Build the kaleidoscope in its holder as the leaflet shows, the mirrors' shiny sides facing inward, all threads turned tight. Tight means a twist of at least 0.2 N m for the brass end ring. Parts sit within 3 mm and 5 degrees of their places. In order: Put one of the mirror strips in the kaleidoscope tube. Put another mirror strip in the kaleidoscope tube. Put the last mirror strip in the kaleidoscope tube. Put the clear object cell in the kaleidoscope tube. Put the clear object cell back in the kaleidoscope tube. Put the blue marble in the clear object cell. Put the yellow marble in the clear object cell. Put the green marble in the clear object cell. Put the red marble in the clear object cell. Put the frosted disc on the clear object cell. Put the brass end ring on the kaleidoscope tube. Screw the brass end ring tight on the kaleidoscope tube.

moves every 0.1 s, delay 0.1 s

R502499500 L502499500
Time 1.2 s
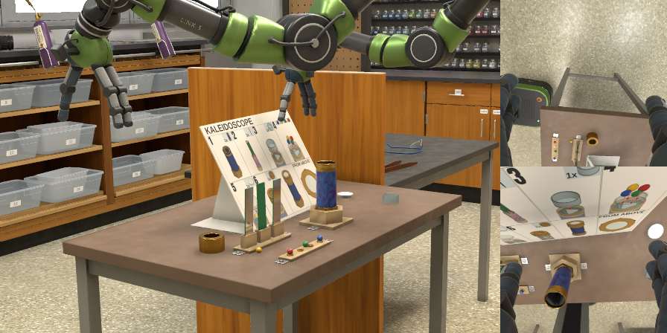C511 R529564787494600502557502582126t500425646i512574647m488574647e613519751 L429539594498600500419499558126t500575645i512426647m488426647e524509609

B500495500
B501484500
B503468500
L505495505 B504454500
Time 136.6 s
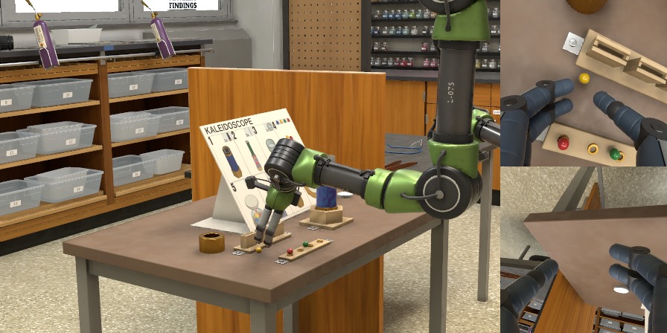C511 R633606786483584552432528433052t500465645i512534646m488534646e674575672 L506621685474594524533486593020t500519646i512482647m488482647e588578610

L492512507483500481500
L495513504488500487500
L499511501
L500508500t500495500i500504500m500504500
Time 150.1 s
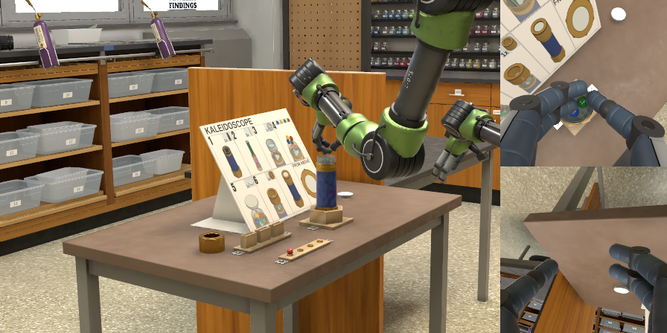C511 R633606786483584552432528433052t500465645i512534646m488534646e674575671 L548580751496582558600500508004t500512646i512495645m488486647e570568646

Lt500505500i500494500m500496499
Lt500506500i500492501
Lt500504500i500493501m500498500
Li500494501
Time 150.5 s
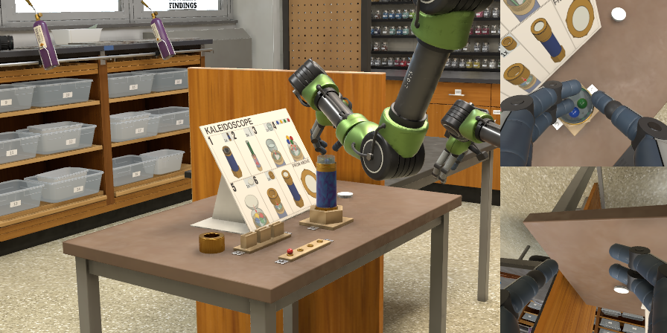C511 R633606786483584552432528433052t500465645i512534646m488534646e674575671 L548581751496582558600499508015t500517646i512488646m488483646e570568646

hold
hold
Lm500501500
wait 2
L500497498500500501500i500499500m500499500
L499495495
L497493487498498502500
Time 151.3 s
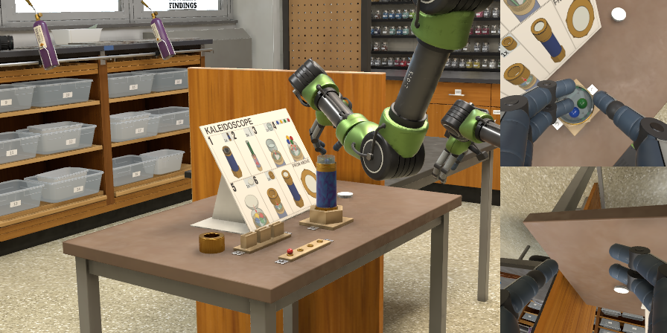C511 R633606786483584552432528433052t500465645i512534646m488534646e674575671 L548580751495582558600500508018t500519646i512483647m488483647e570568646

L494494477497497504500
L490500464495495506500
L487509453495494507500
L484519444494493506500
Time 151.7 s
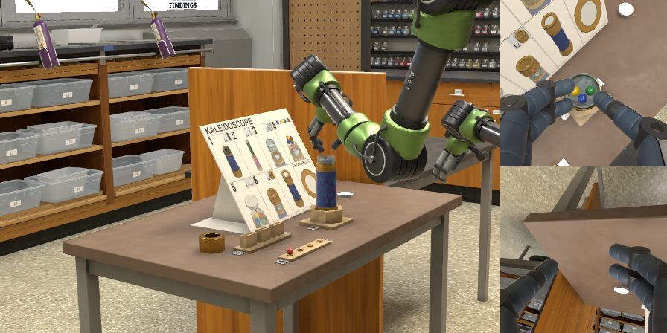C511 R633606786483584552432528433052t500465645i512534646m488534646e674575671 L546579745490583555599504511019t500519646i512482647m488482647e571569643

L483526440495493505500
L482531438495493504500
L481533438496493504500
L481533438497493504500
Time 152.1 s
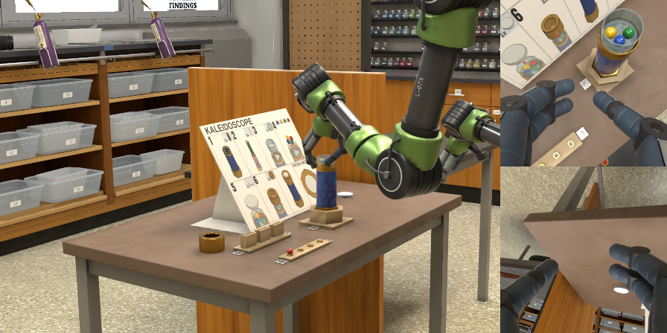C511 R633606786483584552432528433052t500465645i512534646m488534646e674575671 L540587725481585549598511519019t500519646i512482647m488482647e576575629

L481533438497493504500
L482533438497493503500
L482533438497493503500
L482533438498494503500
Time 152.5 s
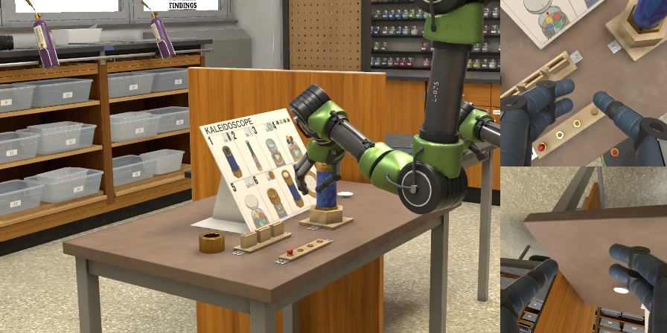C511 R633606786483584552432528433052t500465645i512534646m488534646e674575671 L533598704473586544595516526019t500519646i512482647m488482647e585578614

L482533439498494503500
L483531443498494502500
L485527449498495502500
L489520461499496502500
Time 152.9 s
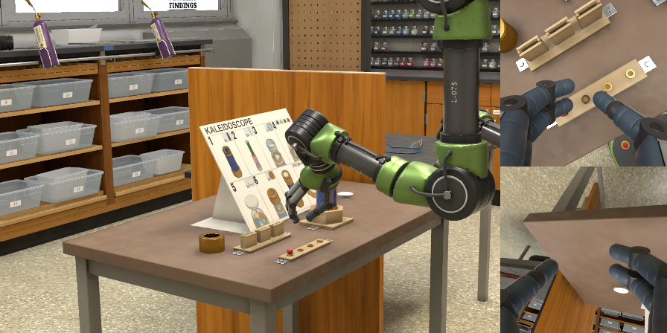C511 R633606786483584552432528433052t500465645i512534646m488534646e674575672 L526610683468586541593519533019t500519646i512482647m488482647e596578605

L493514473
L497507486499498501500
hold
L500500498
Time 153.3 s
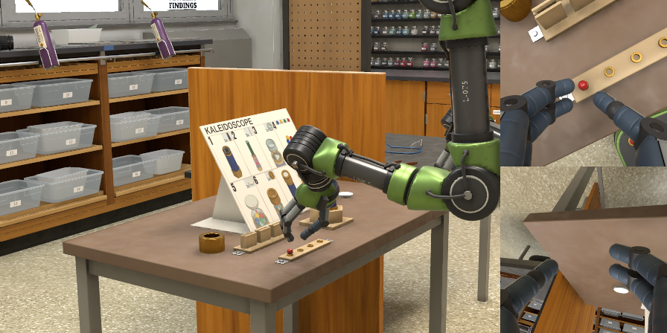C511 R633606786483584552432528433052t500465645i512534646m488534646e674575672 L523616672465585539591521536019t500519646i512482647m488482647e601577603

hold
hold
L499503501
L497507504
L494513507
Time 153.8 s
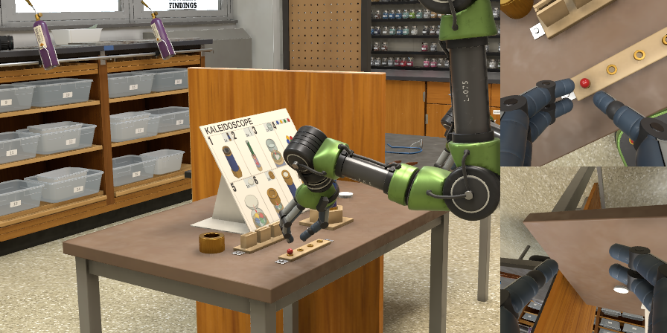C511 R633606786483584552432528433052t500465645i512534646m488534646e674575672 L523616672465586538591521536019t500519646i512482647m488482647e601577603

L493517509
L493519509500500499500
L493518508
L495513506
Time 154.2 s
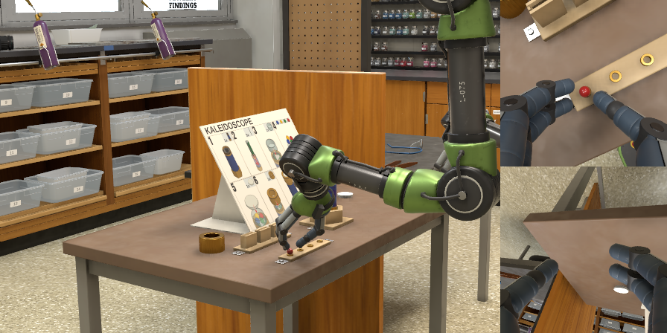C511 R633606786483584552432528433052t500465645i512534646m488534646e674575672 L520622674465586538591521536019t500519646i512482647m488482647e598578604

L497508504
L499504501t500501500
hold
Lt500497501i500504500m500505500
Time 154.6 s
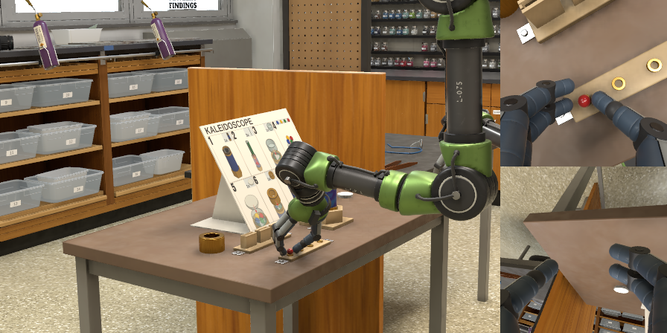C511 R633606786483584552432528433052t500465645i512534646m488534646e674575672 L519625676466586538591520536018t500517645i512482647m488482647e596578605

L499503500i500505500m500506500
Lt500497501i500505500m500506500
Lt500496500i500505500m500506499
L500503499t500501500i500505500m500506499
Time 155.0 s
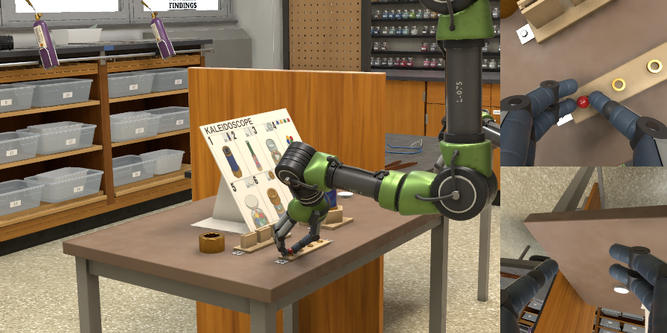C511 R633606786483584552432528433052t500465645i512534646m488534646e674575672 L519625676466586538591520536010t500514645i512486647m488486647e596578605

L500503499500500500500t500501500i500505500m500504499
Li500505500m500501500
Li500505500
Lt500498499i500501499m500503499
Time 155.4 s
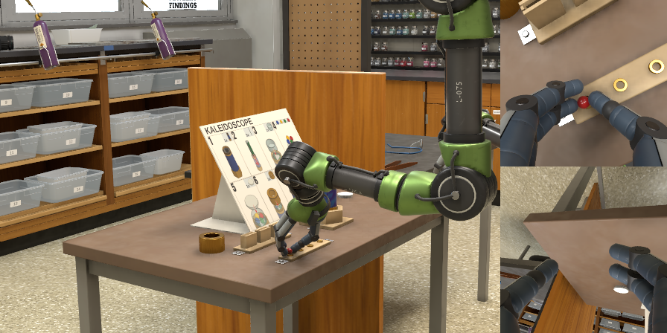C511 R633606786483584552432528433052t500465645i512534646m488534646e674575672 L519625676465586538591521536007t500514645i512492647m488488647e596578605

Lt500495498i500502498m500505498
Lt500492497i500504497m500508497
hold
Lt500494498
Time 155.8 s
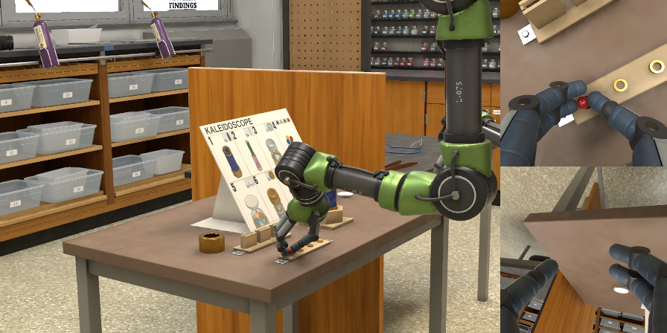C511 R633606786483584552432528433052t500465645i512534646m488534646e674575672 L518625676465586538591521536004t500512644i512495645m488487646e596578605

L502498499t500495498i500501500
L502493499
L501483499m500509497
L500475499t500498500i500498501m500507498
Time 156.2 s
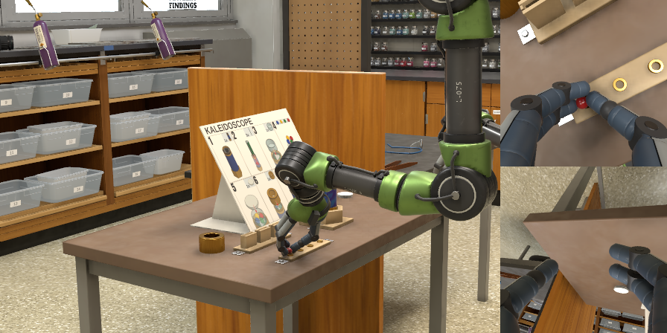C511 R633606786483584552432528433052t500465645i512534646m488534646e674575672 L519624676465586538591521536002t500511644i512498644m488487647e596578605

L500475499t500500501i500497501m500505498
L501481499
L501489500t500498499
Lt500497498m500504499
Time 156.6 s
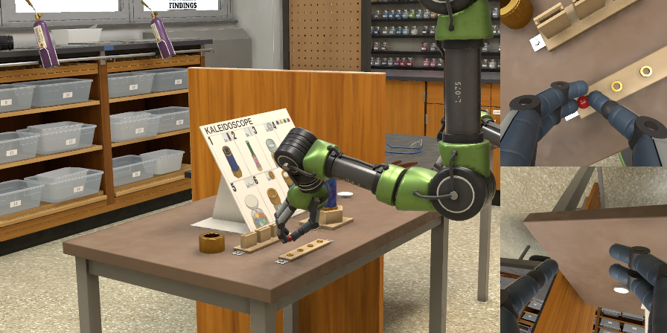C511 R633606786483584552432528433052t500465645i512534646m488534646e674575672 L519617676466586538591520536004t500513646i512495645m488488646e596578605

hold
hold
hold
L502496504501501499500
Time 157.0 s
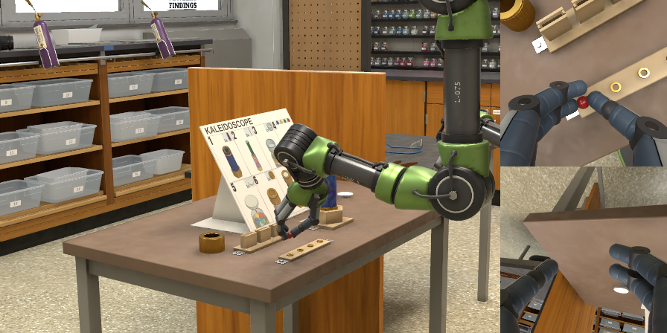C511 R633606786483584552432528433052t500465645i512534646m488534646e674575672 L519616676466586538591520536004t500513645i512495645m488488647e595578606

L504491511502502498500
L508483522503503497500
L512476533503505496500
L515468543504506495500
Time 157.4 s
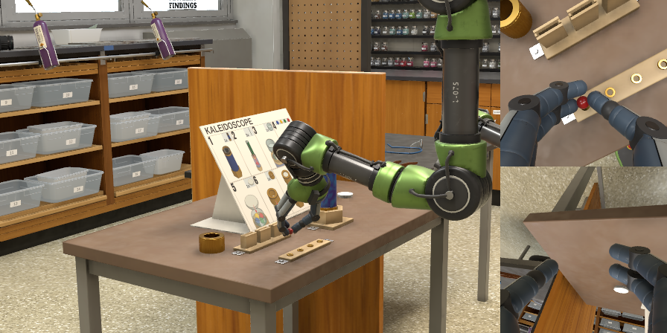C511 R633606786483584552432528433052t500465645i512534646m488534646e674575672 L520613680468586540592518535004t500513644i512495645m488488647e593578606

L517463550505507494500
L519461554505508494500
L520460555504508495500t500497499i500501500m500506498
L520460555504507496500t500496499m500507498
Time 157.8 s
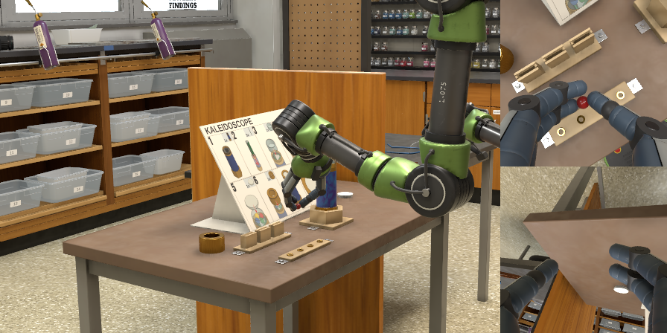C511 R633606786484584552432528433052t500465645i512534646m488534646e674575672 L526602696477586546595511528004t500513644i512495645m488488647e585578613

L520459555504507496500t500495499i500502500
L520461555504507497500t500496499i500501500m500506498
L520463556504507497500t500497499
L521469557504506497500t500498499i500499500m500505498
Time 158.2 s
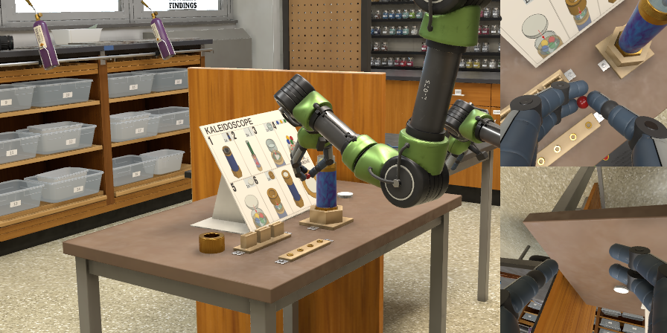C511 R633606786484584552432528433052t500465645i512534646m488534646e674575672 L532588716485585551598505520003t500512645i512496645m488488647e576576625

L521475559504506497500
L522485560504506498500t500497499m500506498
L521492558504506499500t500496499i500501500
L518500549503505499500t500495498m500507497
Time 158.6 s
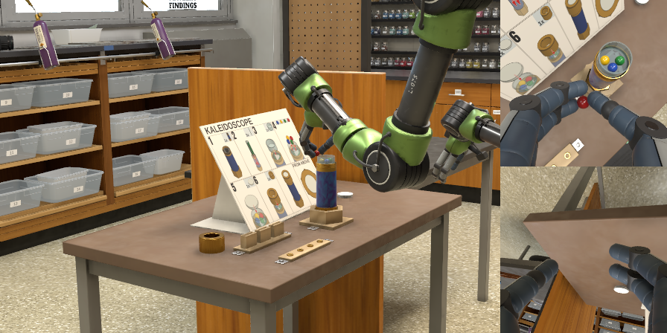C511 R633606786484584552432528433052t500465645i512534646m488534646e674575671 L540579736491583555599502514004t500513645i512495645m488488647e570571639

L514504537503504499500t500494498i500502499m500508497
L508505522i500502499
L504505511t500495498m500507497
Lt500499499i500500501m500502499
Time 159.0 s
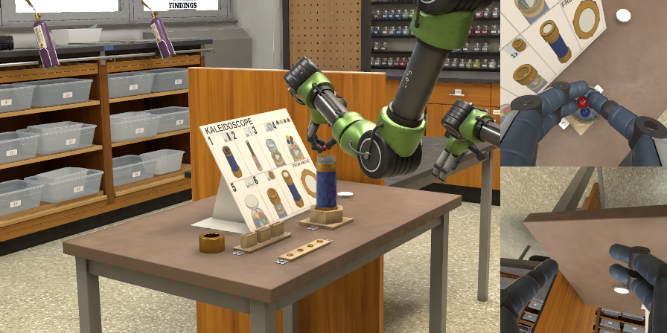C511 R633606786483584552432528433052t500465645i512534646m488534646e674575671 L545580751495581558600500508002t500512645i512497645m488488647e569567647

Lt500501500i500498501m500499500
Lt500503500i500496501m500498500
Lt500504500i500495500m500497500
Lt500505500i500495500m500496500
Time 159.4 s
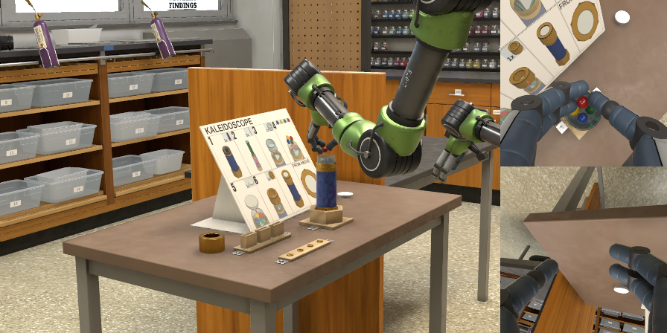C511 R633606786483584552432528433052t500465645i512534646m488534646e674575671 L546581752495581558600500508005t500513645i512496645m488486647e569567648

Li500491501
Lt500502501i500491501m500498500
hold
hold
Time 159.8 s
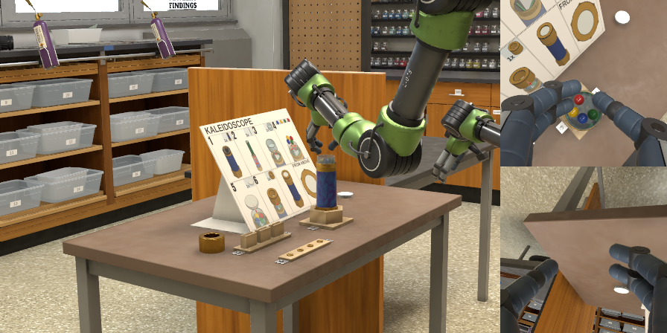C511 R633606786483584552432528433052t500465645i512534646m488534646e674575671 L546581752495581558600500508016t500518645i512487646m488483647e569567647

R498499500499503502500t500497500i500503500m500503500 L500497498i500498500
R496500502498507505500 L499495496499499500500
R491501504497513510500i500502500 L496495488498496501500
R488502506495519515500 L493496478496493502500
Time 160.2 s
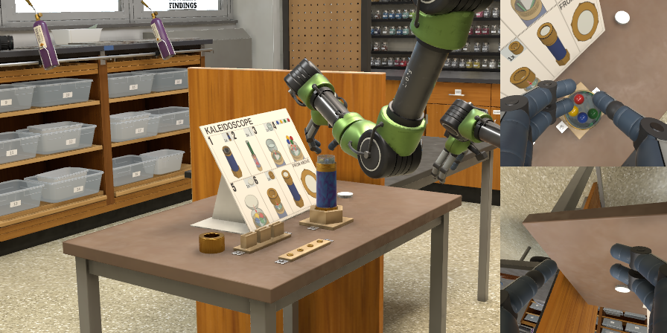C511 R632606786483584552429526435056t500463645i512536646m488536646e674575673 L545580752495581558600500508018t500518646i512484646m488483647e569567647

R484503508494525519500 L488501463493488502500
R481503510492529522500 L483504451491484503500
R479504511492531523500 L479509441490481503500
R478504511491532523500 L477512437491480503500
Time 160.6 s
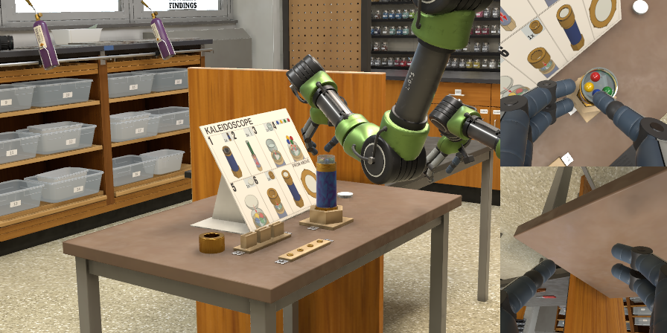C511 R627607789480583552411506455057t500462645i512537646m488537646e669577681 L541580742486585551598503520018t500518646i512483646m488483647e571570642

R478504511490532523500 L476514435493480502500
R478503511490532523500 L476514434495480501500
R479503511491532524500 L475514434496480500500
R480504510493531524500 L475514434497479500500
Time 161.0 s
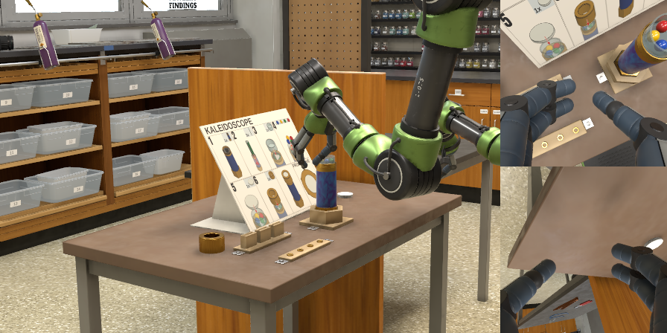C511 R619609793476582551403476493057t500462645i512537646m488537646e662578693 L533585720474588539590508542018t500518646i512483646m488483647e576575628

R480504510494530525500 L476514434498480500500
R480504510495530526500 L476514434499480501500
R480504511494530526500 L476514433500480501500
R480504511492530526500 L475514434501480501500
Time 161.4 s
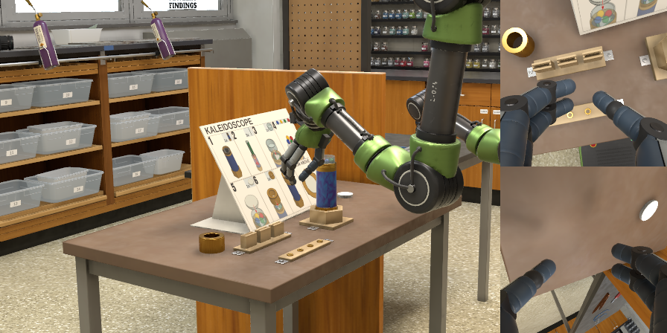C511 R612610797472578555418450529057t500462645i512537646m488537646e657578700 L524590697466589530578509562018t500518646i512483646m488483647e584578615

R479504511489530525500 L476514434502480501500
R478504511488530525500 L475514435502481502500
R478505511486530525500 L476515434502481502500
R478504512486530525500 L475515434502481502500
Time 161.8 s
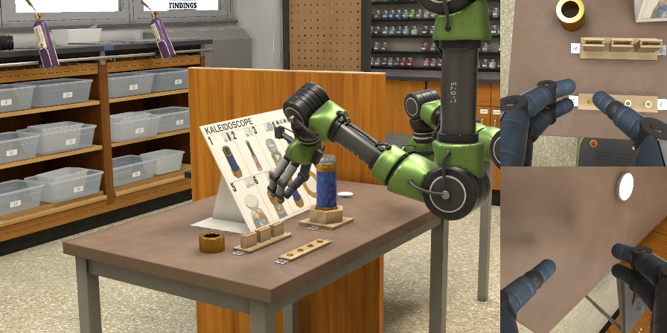C511 R604612801469576558453435560057t500462645i512537646m488537646e654577706 L515594674459588523561508579018t500518646i512483646m488483647e594578606

R479503512484530524500 L475515434503480502500
R478503512482530522500 L475514434504481503500
R478503512481531521500 L475515434504481503500
R478504512481531520500 L476515435504482503500
